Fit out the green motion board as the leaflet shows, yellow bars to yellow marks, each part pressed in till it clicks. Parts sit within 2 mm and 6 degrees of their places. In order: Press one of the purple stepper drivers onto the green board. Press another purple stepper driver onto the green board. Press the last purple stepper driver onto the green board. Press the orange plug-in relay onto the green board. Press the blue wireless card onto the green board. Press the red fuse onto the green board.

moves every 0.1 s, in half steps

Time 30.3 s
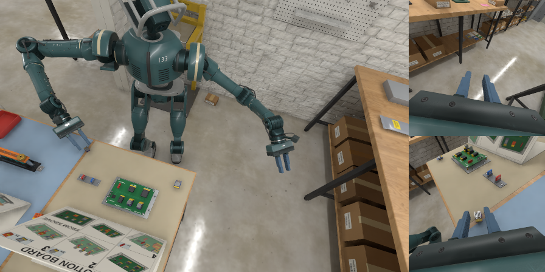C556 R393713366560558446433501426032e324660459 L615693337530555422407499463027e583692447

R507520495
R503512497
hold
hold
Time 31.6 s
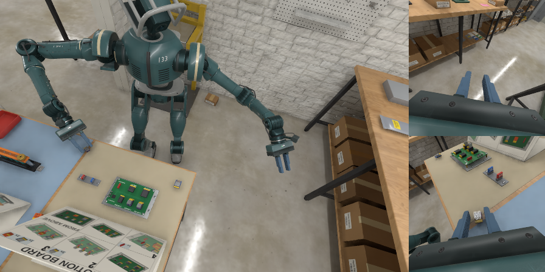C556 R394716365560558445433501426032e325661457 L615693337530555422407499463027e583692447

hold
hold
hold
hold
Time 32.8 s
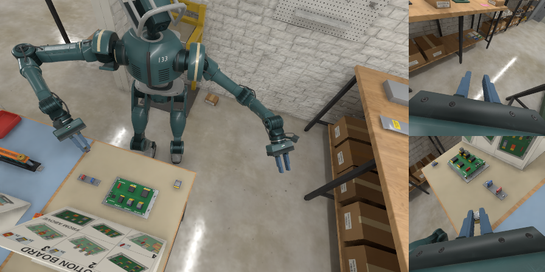C556 R401704357553570452427509432013e328659443 L615693337530555422407499463027e583692447

R544502440525522512500e545478395 Le500498500
R544502437520526513500
R543502436513530515500
R541500437508532515500
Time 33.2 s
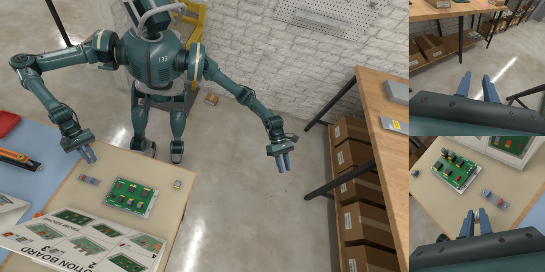C556 R410704345540581456417511446013e338655422 L615693337530555422407499463027e583692447

R540500439503534514500
R539500440499534513500
R539498443493534510500e568484440
R540496447489532509500e566486449
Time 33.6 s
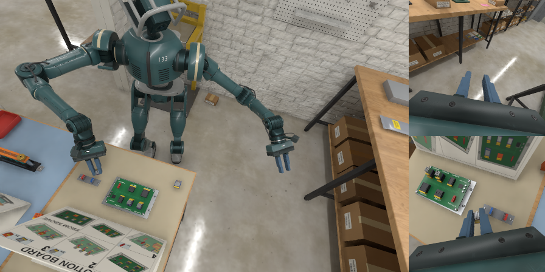C556 R419705331517585449404502471013e353652407 L615693337530555422407499463027e583692447

R542496452486532506500e566492455
R543496453483532504500e568496459
R543496456480530504500
R542492460477530501500
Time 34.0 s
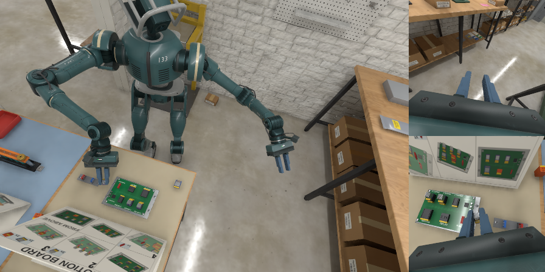C556 R428704320501579438400496494013e367651398 L615693337530555422407499463027e583692447

R541494464476528500500
R541494464476526500500
R541494467476526500500
R538496470476524500500
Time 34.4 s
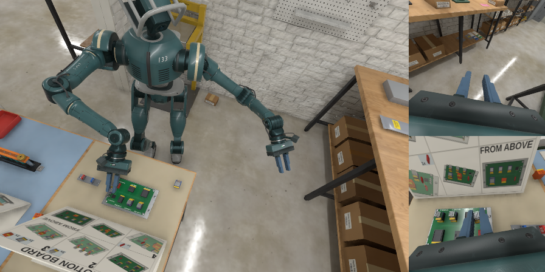C556 R437703313486567427401497516013e382653392 L615693337530555422407499463027e583692447

R534504474479522499500
R525514479484516499500
R514522488490508499500
R507522495494504500500
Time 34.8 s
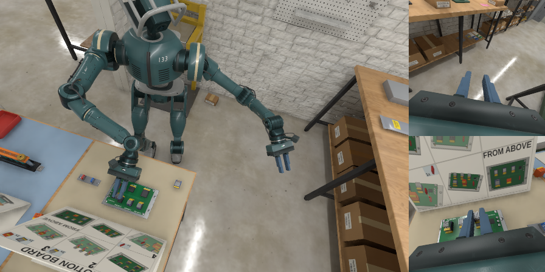C556 R442706308477558422404500528013e393657390 L615693337530555422407499463027e583692447

R503512500
R500504500
R500502500
R500502500
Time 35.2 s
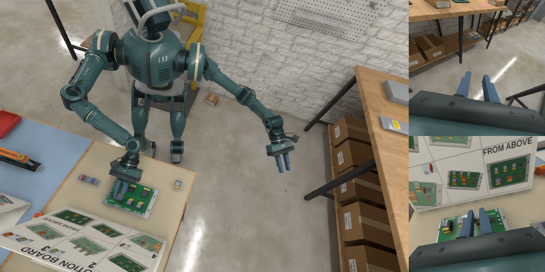C556 R443708308476558422404500529013e394658390 L615693337530555422407499463027e583692447

hold
hold
R499510499501500499500
R500518497504502498500
R500516497
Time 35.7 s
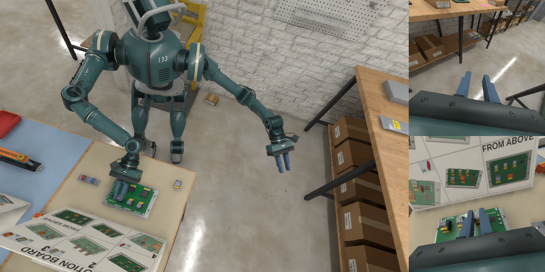C556 R443710308476559423404500529013e394659390 L615693337530555422407499463027e583692447

R500508500501500499500
R496506502
R494504500
R496504499
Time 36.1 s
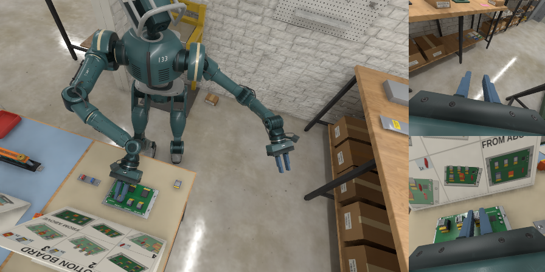C556 R443711308477559423404501529013e394660390 L615693337530555422407499463027e583692447

R497504497
R500504497
R504504498
R504502501
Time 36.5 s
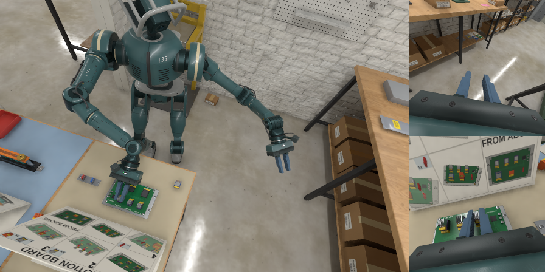C556 R443711308476560423405500530013e395660390 L615693337530555422407499463027e583692447

R504500504
R503500506
R500500506
R497502503
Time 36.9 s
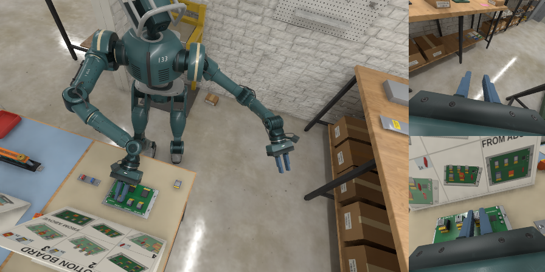C556 R443711308476559423404501529013e394660390 L615693337530555422407499463027e583692447

R496502502
R499508501
R500514503
R502524504
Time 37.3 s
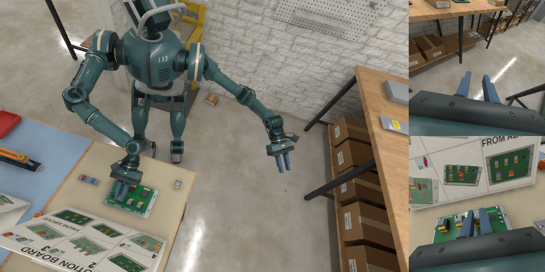C556 R443712308477558422404501529013e394661390 L615693338530555422407499463027e583692447

R502534504
R500534506
R500532506
R500520503e503496500
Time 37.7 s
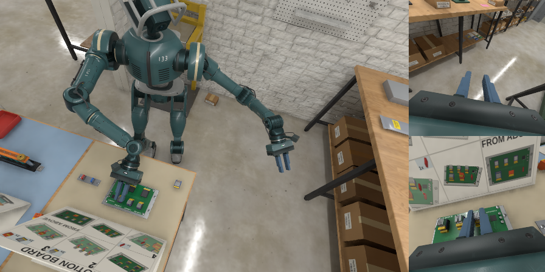C556 R443712308476557421404501529013e394662390 L615693338530555422407499463027e583692447

R500506503
R500500500
R500494500
R500492500
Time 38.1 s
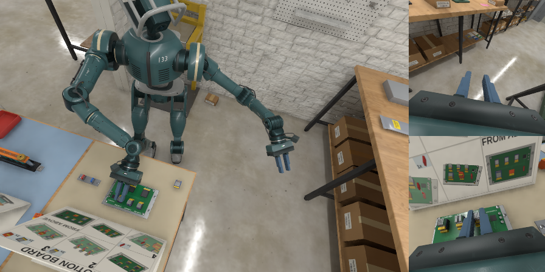C556 R443712308477560423404501529013e395660390 L615693337530555422407499463027e583692447

hold
hold
R500494500499500501514
R500496500
R500496500500500500500
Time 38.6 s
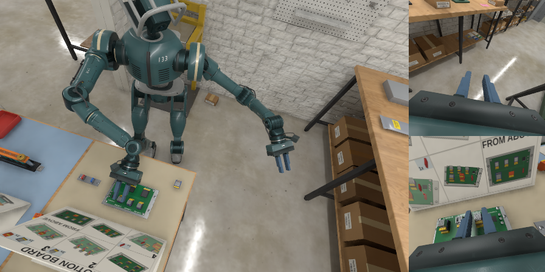C556 R443711308477559423404500529026e395660390 L615693337530555422407499463027e583692447

hold
hold
hold
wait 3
R497472503500500500515
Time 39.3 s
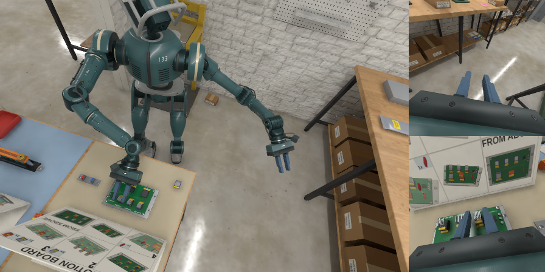C556 R443712308477560423404501529027e395660390 L615693337530555422407499463027e583692447

R490446507
R467436524500498500500
R444448541503496500500
R423466554504496498500
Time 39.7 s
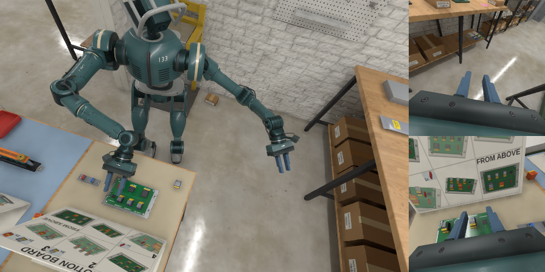C556 R436700312478560423404500528042e384652392 L615693337530555422407499463027e583692447

R412488560504496498500
R406500561506496500500
R402502554506496500500e400486552
R397502536506494500500
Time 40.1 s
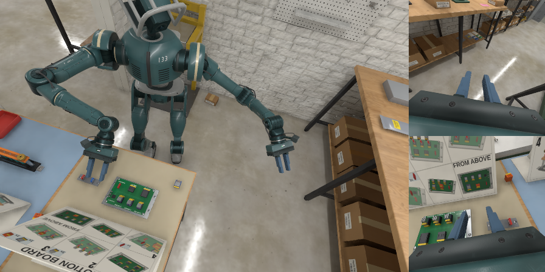C556 R417697325481562424403500524042e362649401 L615693337530555422407499463027e583692447

R392504515506494500500
R396506483506494500500
R403506457506494500500
R414504434503494500500e481502518
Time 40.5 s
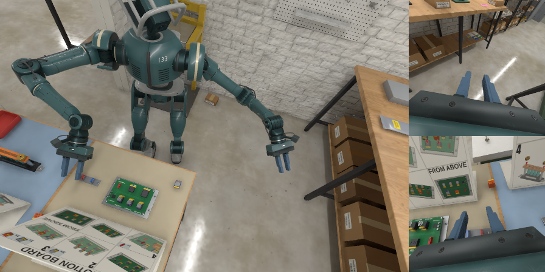C556 R395698322485565425402500519042e347650412 L615693337530555422407499463027e583692447

R423504421503496500500e500500500
R428502415503496500500e514500488
R434504415503496500500
R441510422501496501500
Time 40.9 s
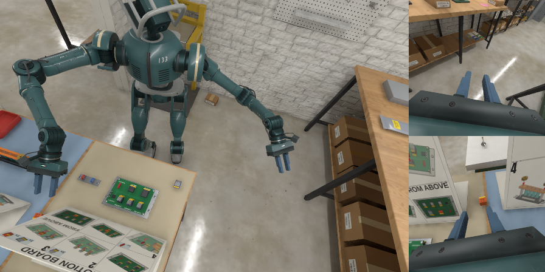C556 R379699305488566426401500516042e350651410 L615693337530555422407499463027e584693447

R451520436501496501500
R470528459
R488530481
R498522493
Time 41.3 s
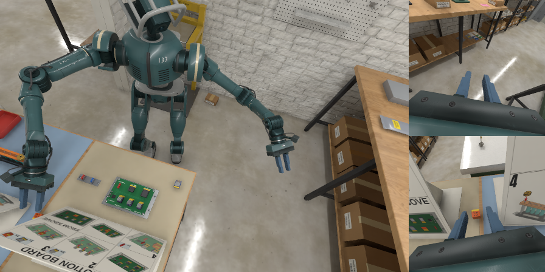C556 R372705295489567426401500514042e354655406 L615693337530555422407499463027e584693447

R500510497500500500500
hold
hold
hold
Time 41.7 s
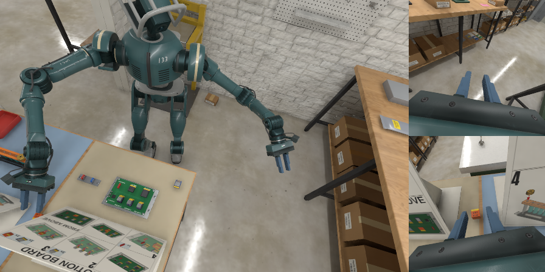C556 R372706295489567426401500514042e355655405 L615693337530555422407499463027e584693447

R504516490500502500500
R508534480500504500500
R509542478
R506540481500502500500
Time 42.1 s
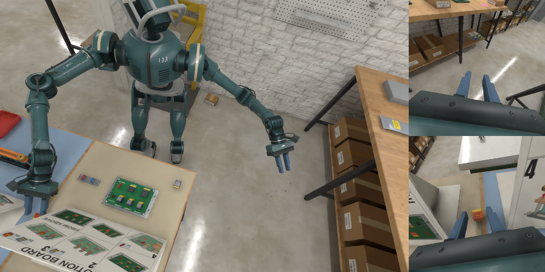C556 R373713291488567427401500516042e359659402 L615693337530555422407499463027e584693447

R501530487
R500522492
R498512496
hold
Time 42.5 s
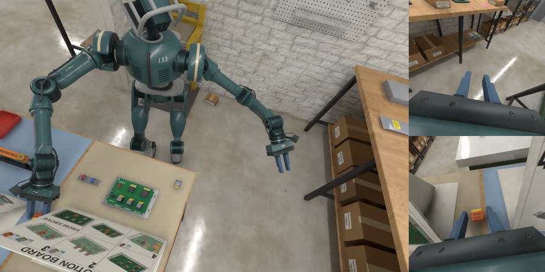C556 R373717290488567427401500517042e362662401 L615693337530555422407499463027e584693447

hold
R500500500
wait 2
R500500500500500500460
R500500500500500500460
R500500500500500500460
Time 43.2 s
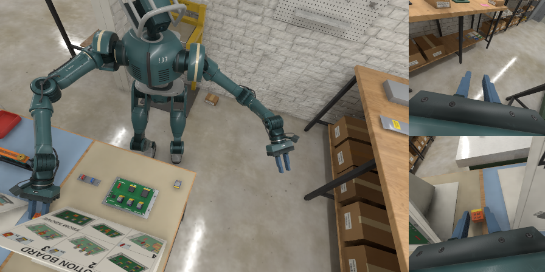C556 R373717290488567427401500517028e362662400 L615693337530555422407499463027e584693447

R500500500500500500467
hold
hold
R501486501
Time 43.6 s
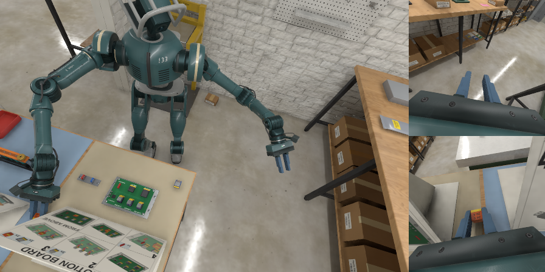C556 R373717290488567427401500517023e362662400 L615693337530555422407499463027e584693447

R499460504
R496432516499502501500
R494416530499500504500e462448527
R492410547500500506500e452444537
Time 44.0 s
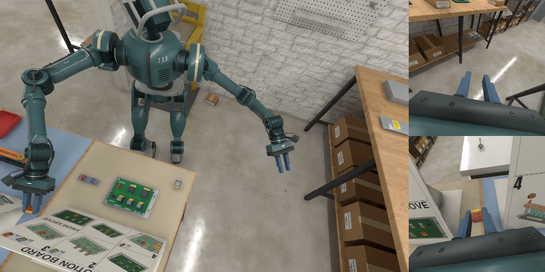C556 R373702294486566426401498517023e357655404 L615693337530555422407499463027e584693447

R491412560500500506500e448448545
R492422571500500506500
R491430581500500506500
R495442591
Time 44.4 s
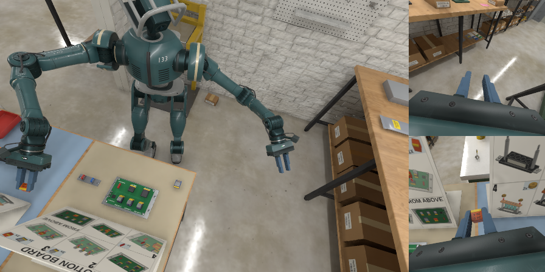C556 R371685310483565426402494516023e345646415 L615693337530555422407499463027e583692447

R500458598499500501500
R506476603
R512494606499502499500e456500568
R517510605498502496500
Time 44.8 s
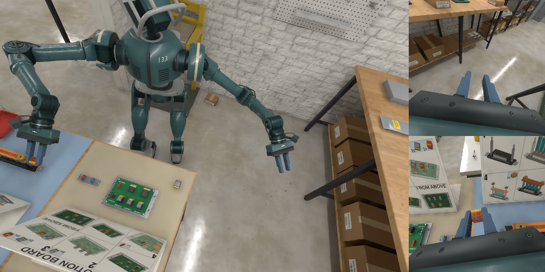C556 R372680332483563424402494517023e335645430 L615693337530555422407499463027e583693447

R521524604497500494500
R523530597497500494500
R522532585498500493500
R520530567498500493500
